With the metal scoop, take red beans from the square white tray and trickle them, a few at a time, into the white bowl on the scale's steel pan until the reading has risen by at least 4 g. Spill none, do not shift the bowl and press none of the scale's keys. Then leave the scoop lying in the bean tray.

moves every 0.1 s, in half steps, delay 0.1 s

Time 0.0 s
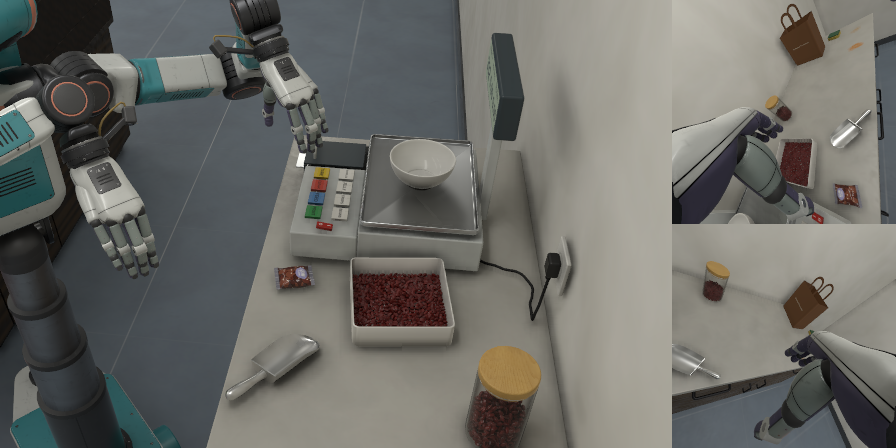C540 R427671450500600500562500422093t515490622i521603619m504605623r487605619l472601598e348635416 L482669522500600500438500579093t515510622i521397619m504395623r487394619l472399598e453679597

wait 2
Li501500500r500508502l500502501
Li502500500m501500500r500536501l501519507
Li502500500m502500500r501558485l504543503
Lr503559464l509560482
Lr504537462l509547467
Lr503515473
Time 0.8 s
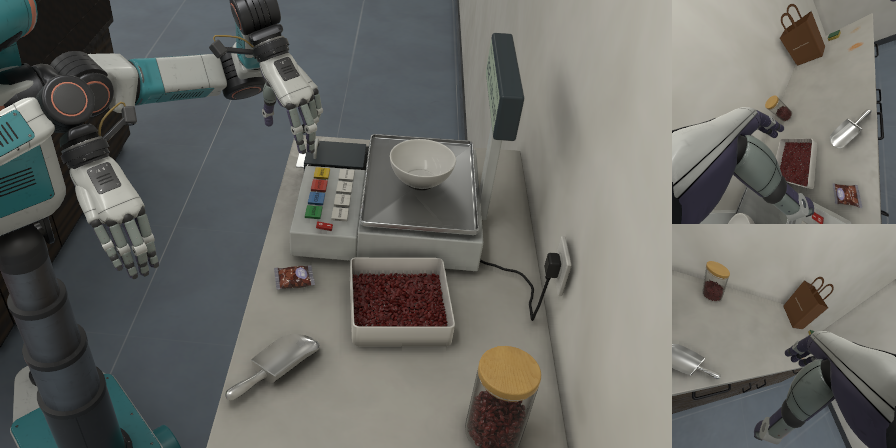C540 R427671450500600500562500422093t515490622i521603619m504605623r487605619l472601598e348635416 L481669522500600500438500579093t515510622i523397619m506395623r489453606l475443602e453679597

Ll502505488
Lr500501495l502501498
Ll501501498
L500504500500502500500r500501498
L500510497503506500500l501501498
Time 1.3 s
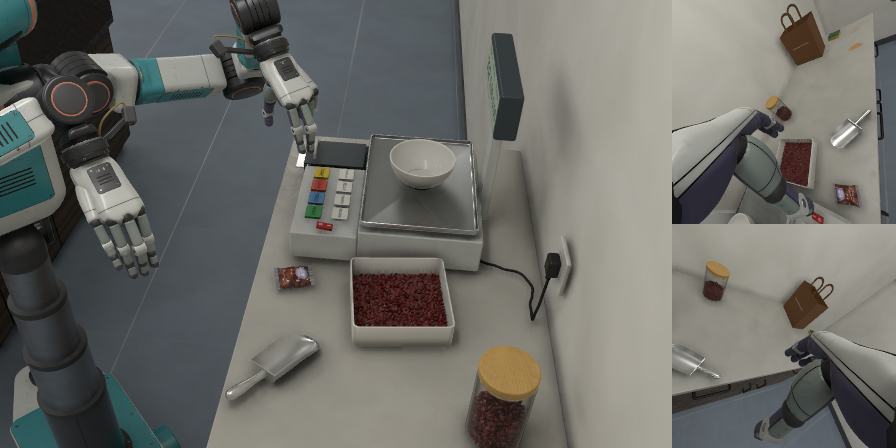C540 R427671450500600500562500422093t515490622i521603619m504605623r487605619l472601598e348635416 L482669522500600500438500579093t515510622i523397619m506395623r491468579l481467573e453679597

L503516495506512500500l501500498e503506492
R498498501 L503520492507516499500e505512488
L504528489507520499500e504514489
L504534486510526499500e505516485
L501540483510530499500e506520482
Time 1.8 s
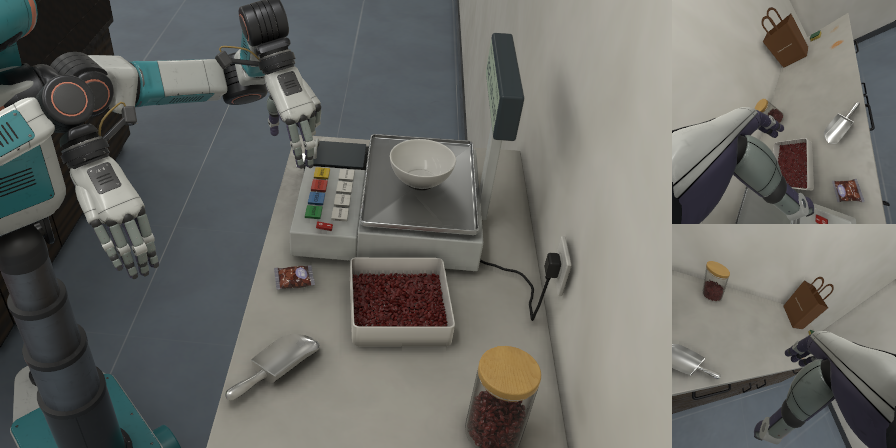C540 R427671450500600500562500422093t515490622i521603619m504605623r487605619l472601598e348635416 L483675520501600506451495587093t515510622i523397619m506395623r491469578l481468571e453681595

L502544477511534498500e506522479
L501550473511540498500e508522475
L498552467510544497500e508524472
L497556463510548497500e509524468
L495558457512552495500e511522464
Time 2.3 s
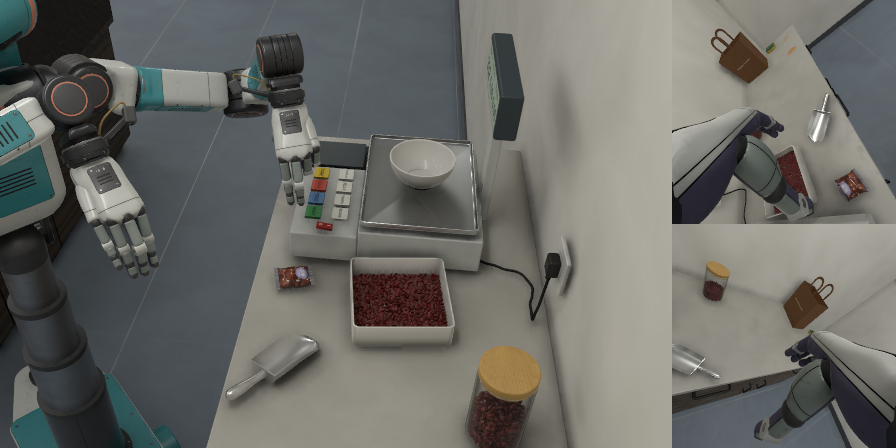C540 R427671450500600500562500422093t515490622i521603619m504605623r487605619l472601598e348635416 L483689513507598516486485598093t515510622i523397619m506395623r491469578l481468570e455687589

L491558453510556494500e512522458
L487558448508562493500e510522457
L483558443508564493500
L480556440506566492500
L478554437505568490500e512510450
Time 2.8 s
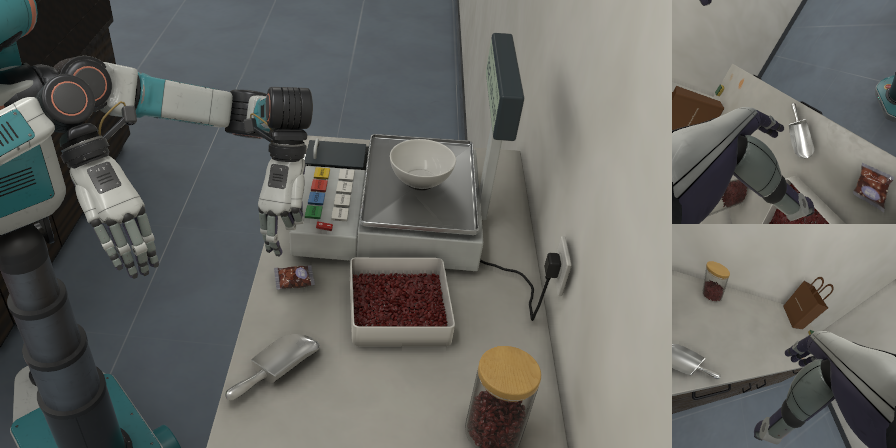C540 R427671450500600500562500422093t515490622i521603619m504605623r487605619l472601598e348635416 L480706498523596517541475588093t515510622i523397619m506395623r491469578l481468570e458693577

L475554437505570490500e515500450
L472550437505570490500e514502449
L471546438504570489500e511500446
L470544441504570489500e510496447
L470540447504568489500e511492448
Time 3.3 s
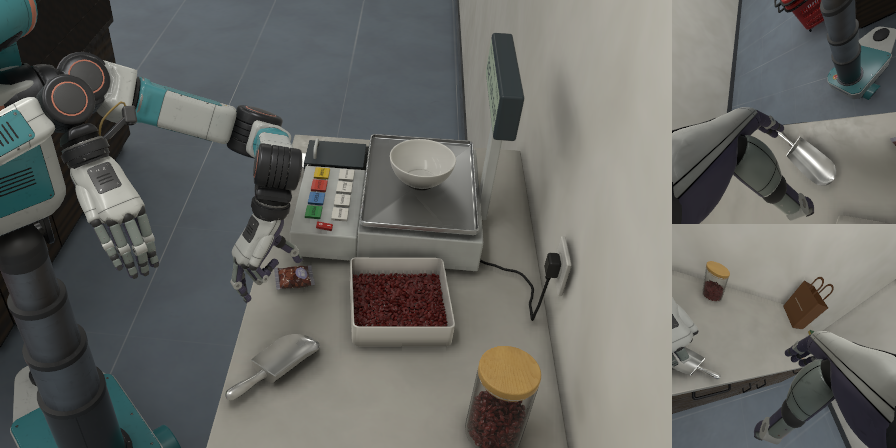C540 R427671450500600500562500422093t515490622i521603619m504605623r487605619l472601598e348635416 L473720480539592500584465542093t515510622i523397619m506395623r491469578l481468570e462694562

L471536451505566490500e511488451
L475534456505564490500e509484452
L476532460505562490500e508482457
L478528466506556492500e506482458
L484524472506552492500e506482461
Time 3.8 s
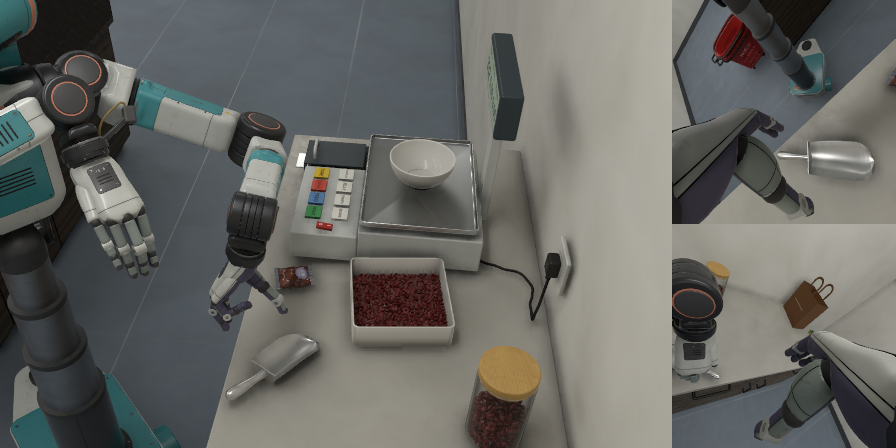C540 R427671450500600500562500422093t515490622i521603619m504605623r487605619l472601598e348635416 L466730466541589480588456484093t515510622i523397619m506395623r491469578l481468570e465690548

L488520476505548493500e505482466
L489518481506542495500e504482470
L493514485506536495500e502484475
L495512488505530496500e502486477
L497510490505524496500e501488483
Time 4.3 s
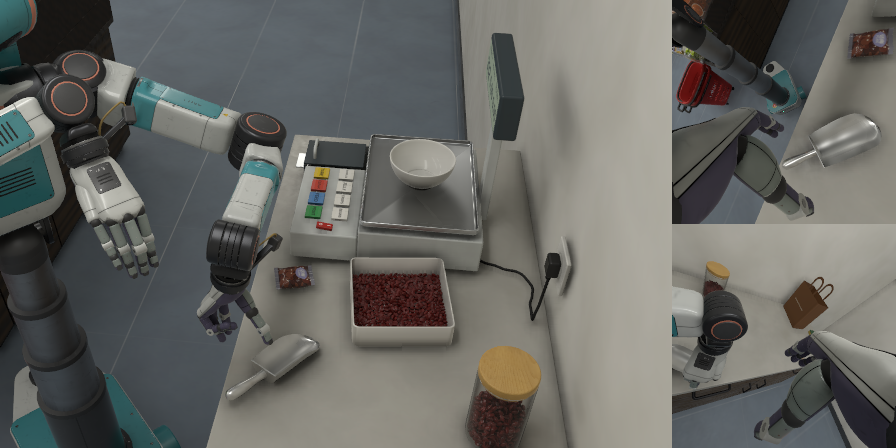C540 R427671450500600500562500422093t515490622i521603619m504605623r487605619l472601598e348635416 L463735460536588469571453448093t515510622i523397619m506395623r491469578l481468570e466685538

L498506494505518496500e501490486
L497502497503512497500
L499502498
L500500500500502500500
hold
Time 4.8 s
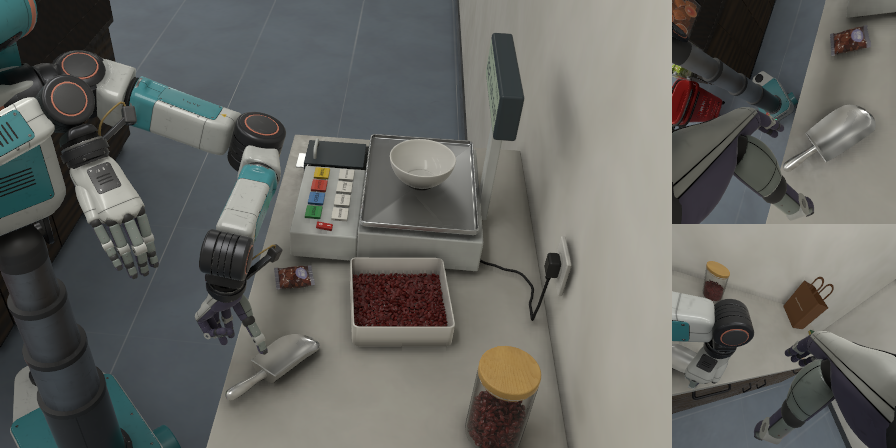C540 R427671450500600500562500422093t515490622i521603619m504605623r487605619l472601598e348635416 L463737459534588467563453438093t515510622i523397619m506395623r491469578l481468570e466683535

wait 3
L498502501t500496500i500503501m500504500
L498504501t500493500i500506502m500507500
L498508501t500490500i500509503m500510500
L498512501t500489500i500508502m500511500
L498516501t500489500i500509502m500511500
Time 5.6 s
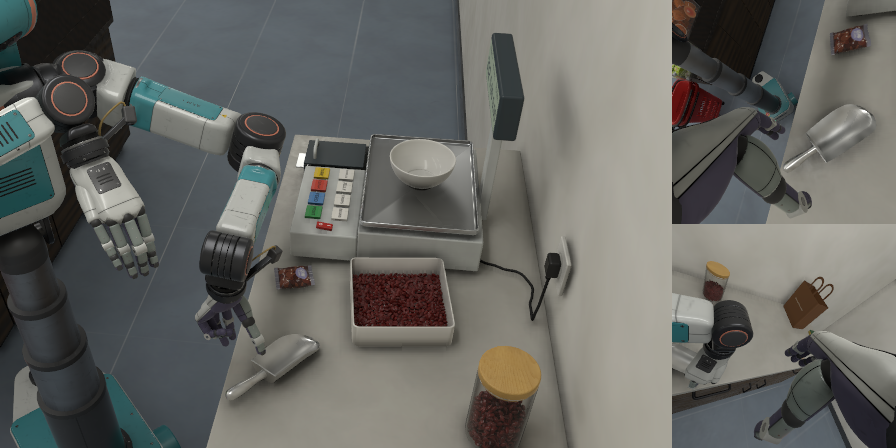C540 R427671450500600500562500422093t515490622i521603619m504605623r487605619l472601598e348635416 L463738459533588467563453438086t515503622i523402621m506402623r491469578l481468570e466684535

L498520501t500489500i500509501m500511500
L498524501t500490500i500510501m500511500
L498528501t500493500i500510500m500511500
L498528501t500494500i500511500m500511500
L497528503t500495500i500510500m500505500
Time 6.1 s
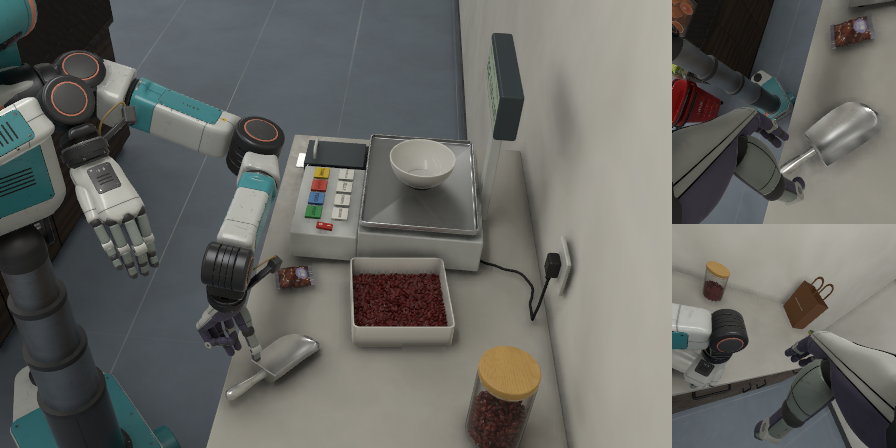C540 R427671450500600500562500422093t515490622i521603619m504605623r487605619l472601598e348635416 L462744459533588467563453438054t515487622i523417623m506420623r491469578l481468570e465687535

L498528501t500494500i500504500m500504500
L500526500t500499500m500501500
L501526502t500496499i500505500m500506499r500500498l501500499
L501526502t500503500i500502500m501500500r500500499l501500500
L502524499t500499500
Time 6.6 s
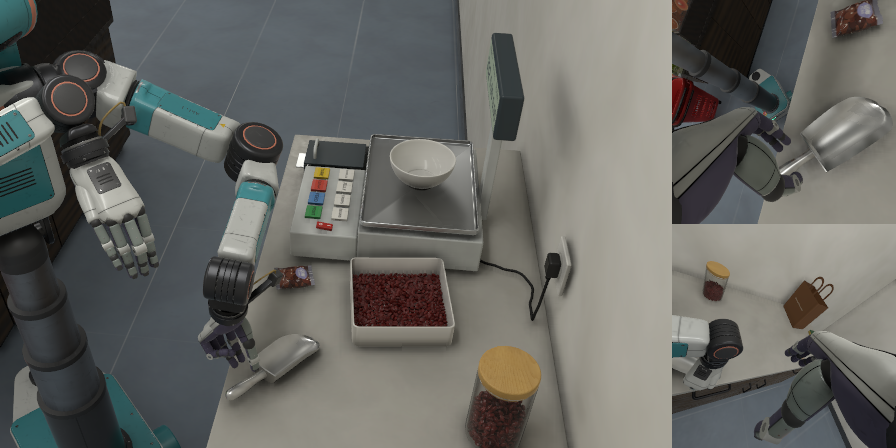C540 R427671450500600500562500422093t515490622i521603619m504605623r487605619l472601598e348635416 L462752459533588467563453438039t515481622i523426623m506428623r491469578l481468570e464690535

L502522496t500498500i500499500m500499500
L503518495t500496500i500499500m500499500e499500493
L505514496
L505510496
L503510497
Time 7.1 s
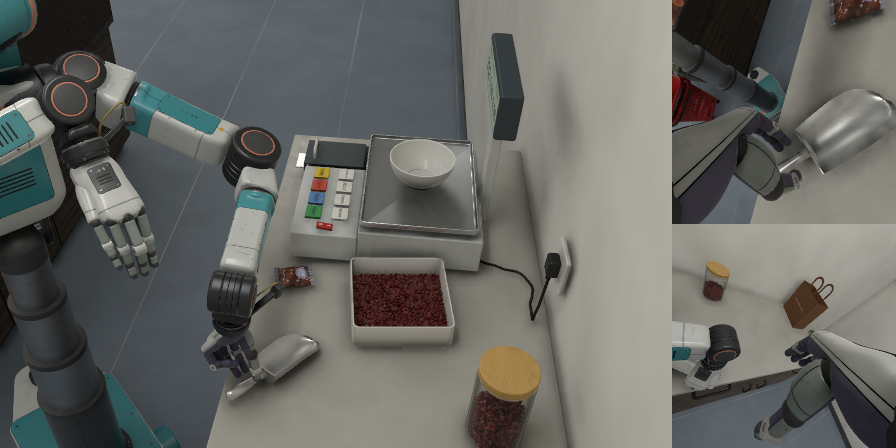C540 R427671450500600500562500422093t515490622i521603619m504605623r487605619l472601598e348635416 L463758458533588467563453438036t515478622i523427623m506427623r491469578l482468570e463691534

L503506497
L502502499
L500500500
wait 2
L500500500
L502504499
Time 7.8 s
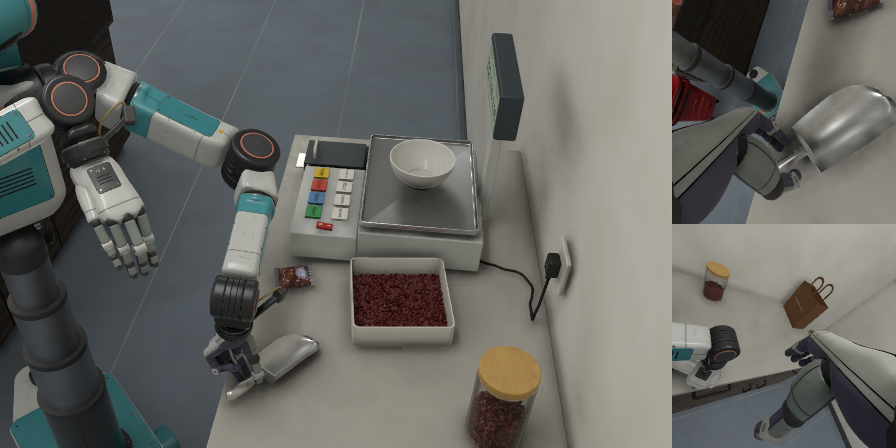C540 R427671450500600500562500422093t515490622i521603619m504605623r487605619l472601598e348635416 L464760458533588467563453438036t515478622i523427623m506427623r491469578l482468570e463692533

L502508496
L502508496
L503508497
L503510497
L500498500
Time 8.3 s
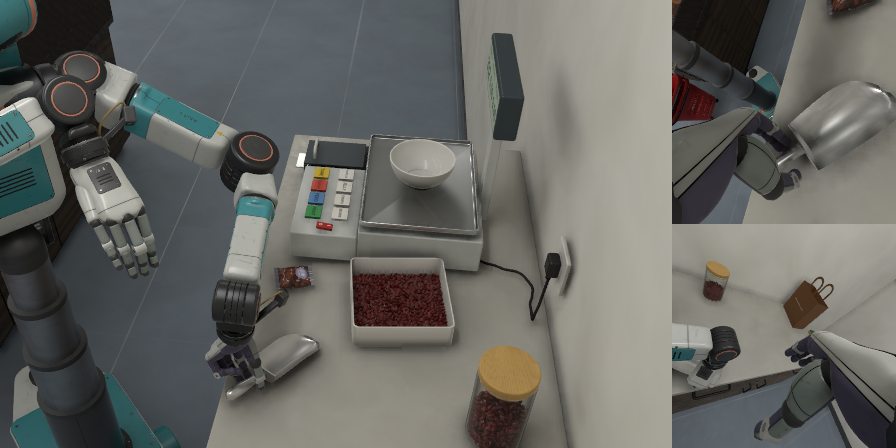C540 R427671450500600500562500422093t515490622i521603619m504605623r487605619l472601598e348635416 L465762457533588467563453438036t515478622i523428623m506427623r491469578l482468570e462693532

L498498501
hold
hold
hold
hold
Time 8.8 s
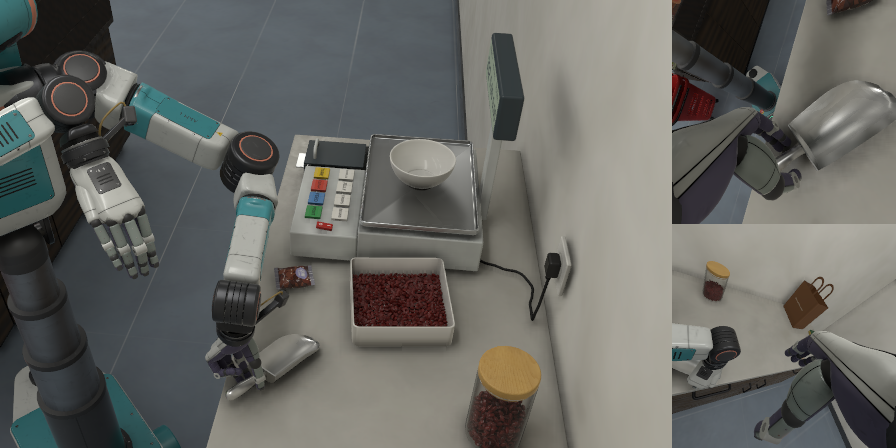C540 R427671450500600500562500422093t515490622i521603619m504605623r487605619l472601598e348635416 L465762457533588467563453438036t515478622i523427623m507427623r491469578l482468570e462693532

hold
L498498501
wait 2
Lt500498500i500502500m500502500
L500500500t500495500i500506500m500505500
L502502499
L502504499t500495500i500506500m500505500
Lt500496500i500506500m500505500
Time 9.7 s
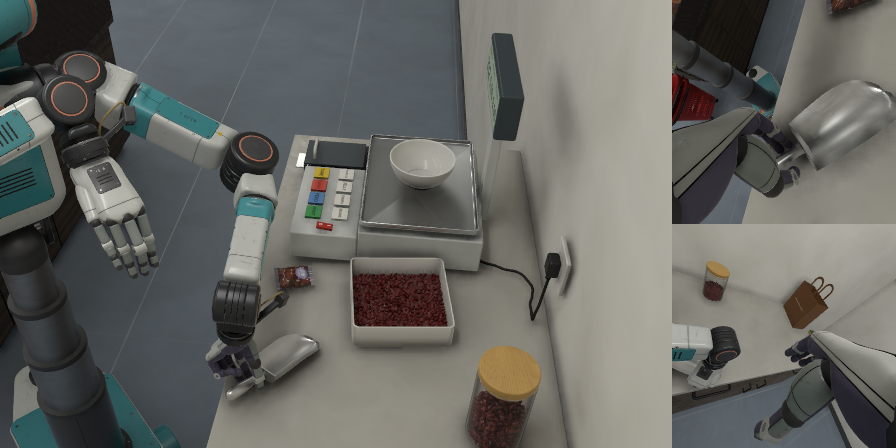C540 R427671450500600500562500422093t515490622i521603619m504605623r487605619l472601598e348635416 L465762457533588467563453438026t516473622i523433623m506431623r491469578l482468570e462693532

L500502500t499496500i500506499m500505500
L502504499t499496500i500506499m500505500
Lt500496500m500505500
L500502500t500495500m500505500
L500500500t500495500m500505500
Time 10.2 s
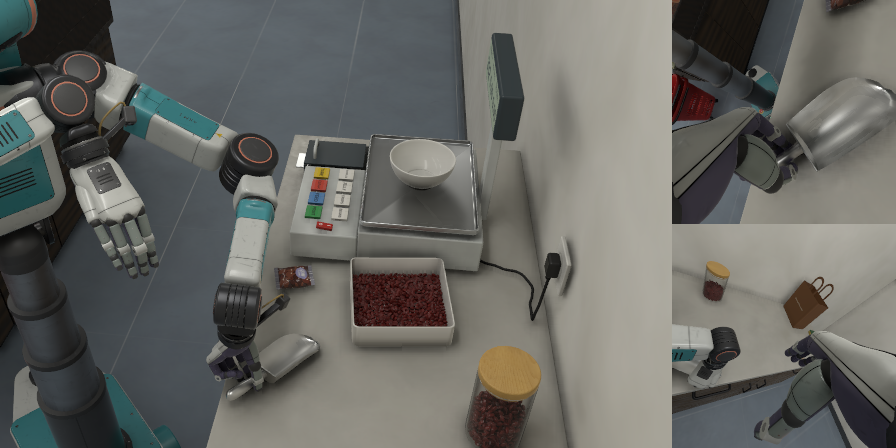C540 R427671450500600500562500422093t515490622i521603619m504605623r487605619l472601598e348635416 L465763456533588467563453438013t515468622i523440622m506439623r491469578l482468570e462693531

Lt500495500i500498500m500505500
Lt500501500m500505500
L500498500497500503500t501493497i500503499m499503498
L502498499495502504500t502480491i499510498m499509495r500501496l501501497
L502498499491504508500t504469484i498515496m499514492
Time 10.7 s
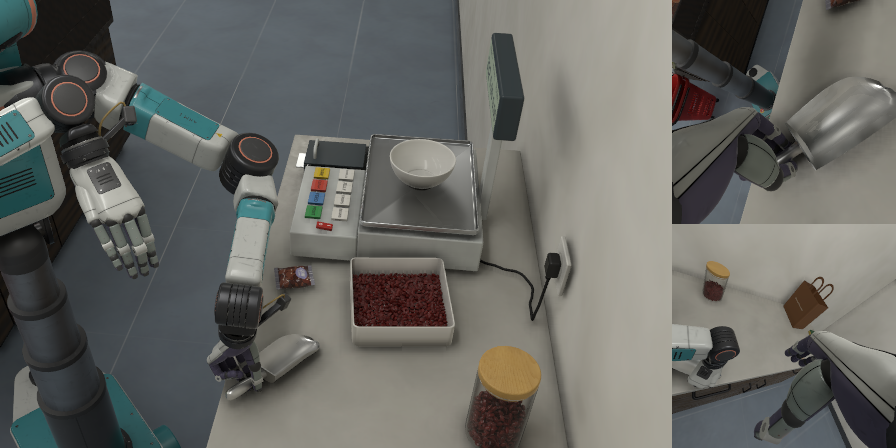C540 R427671450500600500562500422093t515490622i521603619m504605623r487605619l472601598e348635416 L465763456532588466563453438006t515463621i524441622m506444623r491469578l482468570e462693532

L502498499486506512500t504473485i497515495m499514492r500501496l502501496
L502496499482510516500t503478488i497517494m499511494r500501496l502500496
L502496499477512520500r500501496l502500496
L503496497477512522500t501479489m500509496r500501496l501500496
L503494495477512522500t502476488i494513494m501509496r500501496l501501496
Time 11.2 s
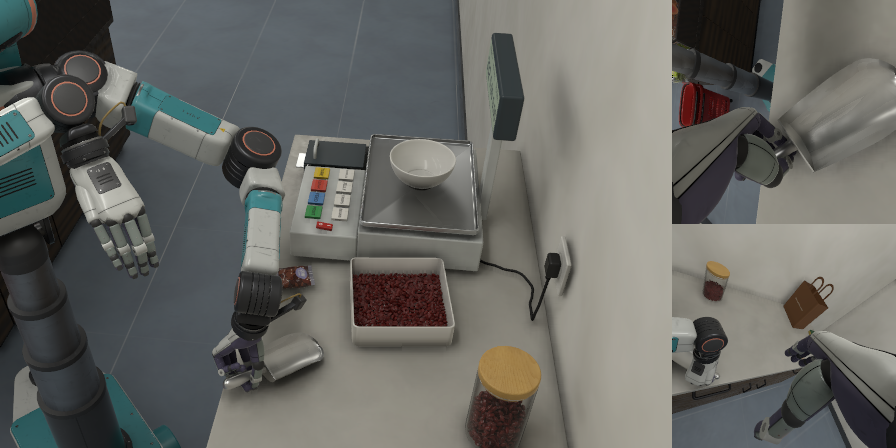C540 R427671450500600500562500422093t515490622i521603619m504605623r487605619l472601598e348635416 L465763455516585450565453441000t516454618i526448620m503453618r492471571l483469563e463694538

L499494493476512521500m501510496r500501496l501500496
L499490496476510521500t502478489i495515493m500510495r500501496
L500480497477506520500i498520491r500500496l500500498
L502472499482498516500i499517493m499511493l500500498
L504458502488490513500i497515494r500500497
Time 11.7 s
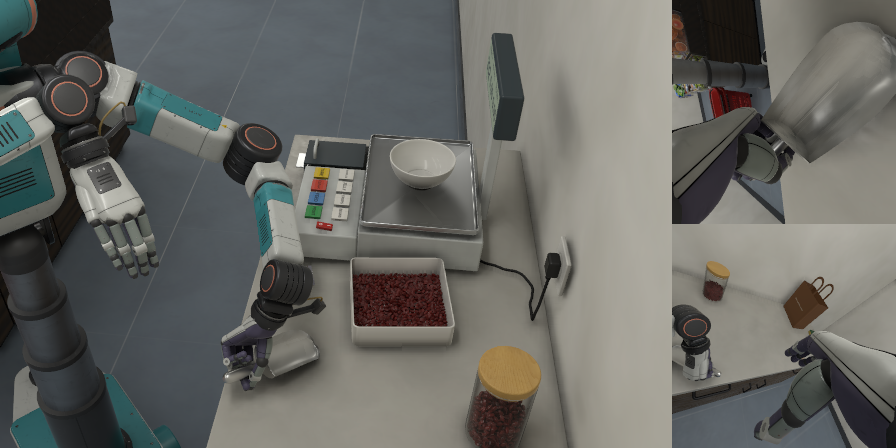C540 R427671450500600500562500422093t515490622i521603619m504605623r487605619l472601598e348635416 L465759453495573432570454445000t516451619i524446621m505453620r492472566l483469558e462696544

L505446506494482511500m499512493r500500497
L505434509498474510500t502479488i496516493
L506426510501468507500t502478488i493516493e513466534
L509426511502466506500m499511494
L509434513502466506500t502478488i498520492
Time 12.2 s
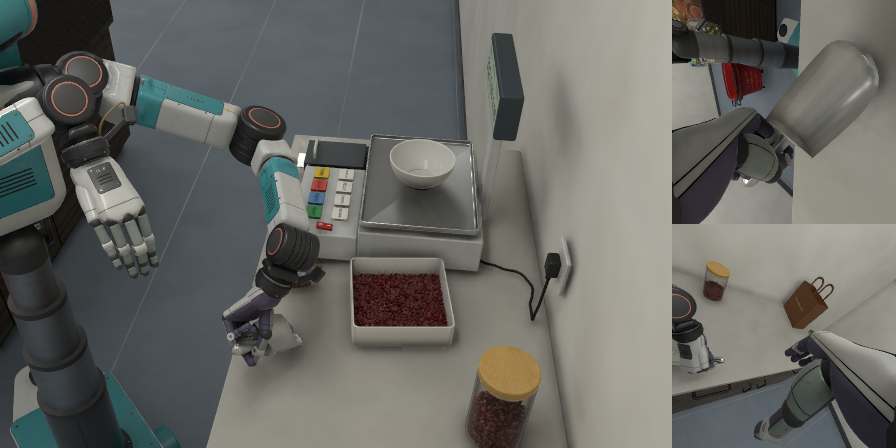C540 R427671450500600500562500422093t515490622i521603619m504605623r487605619l472601598e348635416 L467742454505570429584458465000t516451619i523445621m505456619r492472563l483469556e464691553

L512446514501464507500t502477487i495516493
L513460515498464507500t502476486m499511493
L514472517495466507500
L516482518495466507500t502477487i497520491
L516486518494464505500
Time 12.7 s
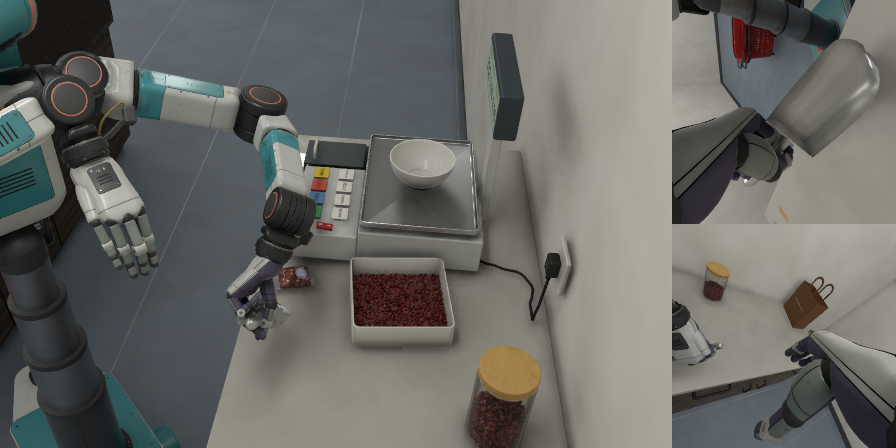C540 R427671450500600500562500422093t515490622i521603619m504605623r487605619l472601598e348635416 L472730459525570433593464497000t516451620i521445621m505457620r492472563l483469556e465685564

L516490518494464505500
L516488518494464505500
L516488518492464507500t501477487i495518492
L517488517492466507500
L518490518495466507500t501478488
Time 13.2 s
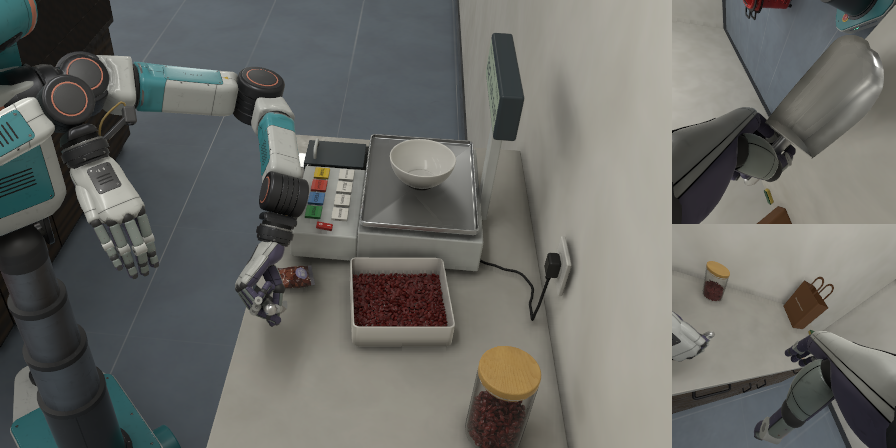C540 R427671450500600500562500422093t515490622i521603619m504605623r487605619l472601598e348635416 L477727464543568441590471532000t516451620i524446621m505457619r492472563l483469556e464680575

L517488517495464507500
L516488518494464505500i495519491
L516488518494464505500
L517488517495464507500t501479488
L517488517494464508500m499511493
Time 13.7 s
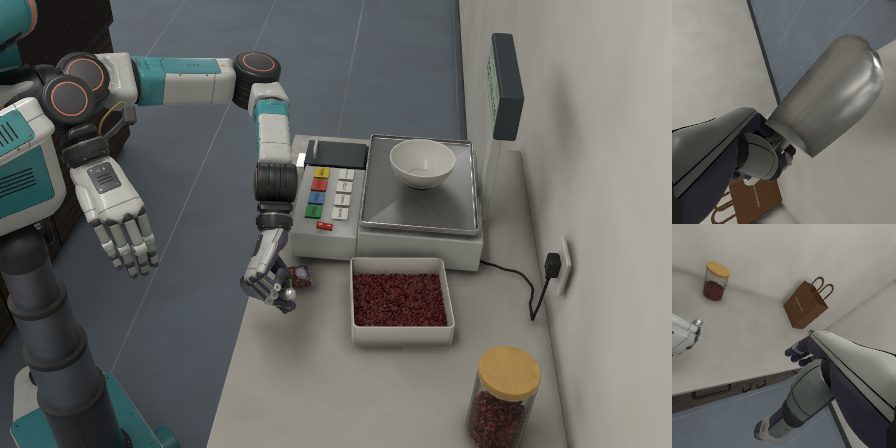C540 R427671450500600500562500422093t515490622i521603619m504605623r487605619l472601598e348635416 L483724469557568454575478562000t516450620i524447621m505457619r492472563l483469556e462676582

L517488517492464507500
L516488515494464505500
L519488516495464507500
L519488516495464507500
L519488516495462507500t501479489
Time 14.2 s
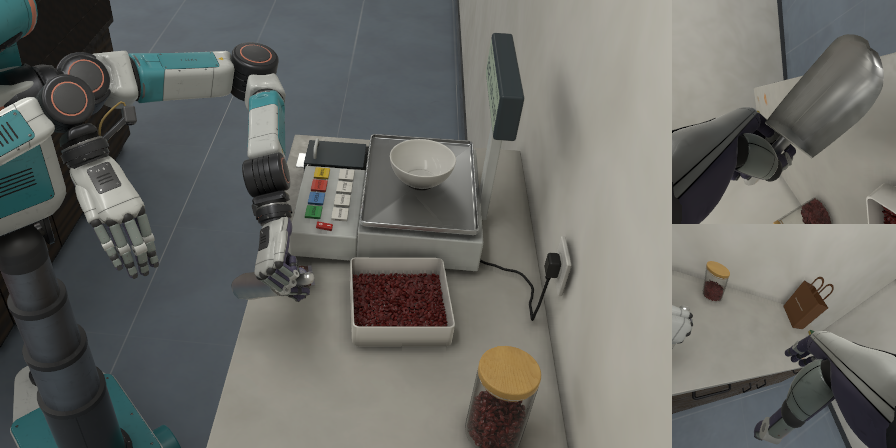C540 R427671450500600500562500422093t515490622i521603619m504605623r487605619l472601598e348635416 L489721474566570472551486585000t516451620i524447621m505458619r492472563l483469556e460673586

L517488517494462508500
L517486517492464507500t500480489i494519491m499511492
L519488516494464505500
L519488516494464505500
L520488517492464507500e502496496
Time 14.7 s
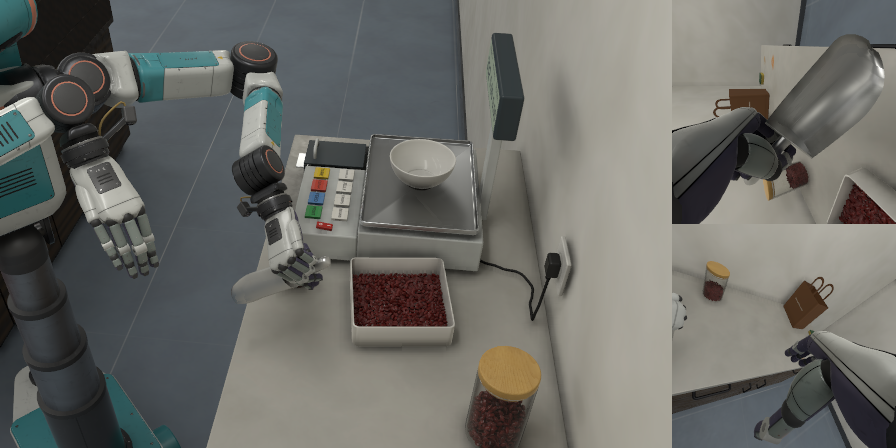C540 R427671450500600500562500422093t515490622i521603619m504605623r487605619l472601598e348635416 L494718479568573492518494598000t516450620i525447621m505458619r492472563l483469556e460673587

L521490519494464505500
L527490522495464504500
L531494526494464502500
L539496533494464500500t500481490
L544500539495464497500
